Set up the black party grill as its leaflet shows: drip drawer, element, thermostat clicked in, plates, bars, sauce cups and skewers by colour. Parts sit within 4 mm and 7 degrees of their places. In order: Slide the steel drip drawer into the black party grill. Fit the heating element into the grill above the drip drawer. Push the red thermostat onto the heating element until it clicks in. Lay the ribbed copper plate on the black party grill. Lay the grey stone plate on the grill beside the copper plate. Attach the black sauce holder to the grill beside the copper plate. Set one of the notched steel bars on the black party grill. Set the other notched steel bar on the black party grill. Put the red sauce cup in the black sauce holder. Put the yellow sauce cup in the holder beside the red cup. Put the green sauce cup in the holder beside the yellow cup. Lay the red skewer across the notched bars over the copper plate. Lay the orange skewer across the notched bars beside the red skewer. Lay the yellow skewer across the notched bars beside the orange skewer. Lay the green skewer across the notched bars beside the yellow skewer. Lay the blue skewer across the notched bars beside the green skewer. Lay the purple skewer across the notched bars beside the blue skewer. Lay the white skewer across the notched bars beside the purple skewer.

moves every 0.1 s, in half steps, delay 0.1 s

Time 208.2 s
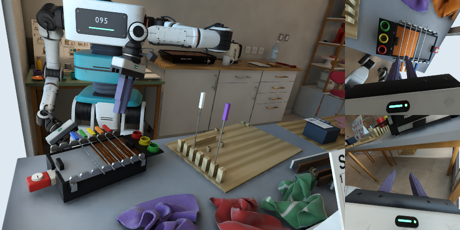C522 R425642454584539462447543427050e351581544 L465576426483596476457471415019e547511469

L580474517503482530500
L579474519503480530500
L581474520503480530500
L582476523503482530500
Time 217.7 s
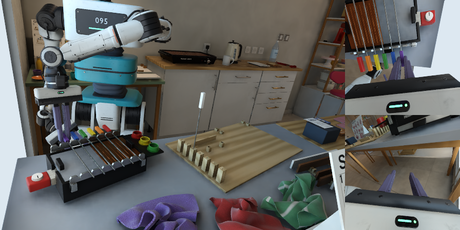C522 R425642454584539462447543427050e351581545 L421601415511598486424499435011e480507443

hold
hold
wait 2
L500478500
L504458500499500502500
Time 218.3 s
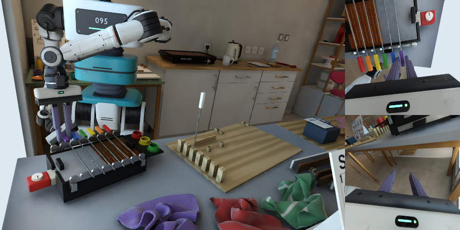C522 R425642454584539462447543427050e351581545 L421601415511598486424499435019e480507443

L522448502501496510500
L541448501504490521500
L557452501505484526500
L565456504506482529500
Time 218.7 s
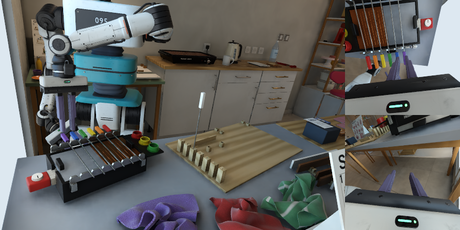C522 R425642454584539462447543427050e351581545 L427589415501599488428492431019e499499444

L567460505505482531500
L567464505507484532500
L570466504507484532500
L570466507508482530500
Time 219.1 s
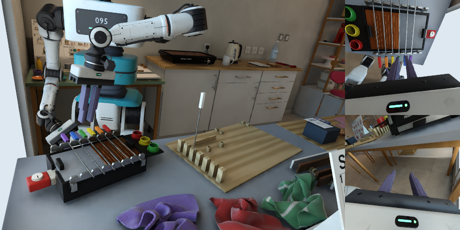C522 R425642454584539462447543427050e351581545 L442581416478597490441479422019e527500454

L570468507506482529500e600512571
L569468506506482529503
L569468508508482530500
L570468511508482530500
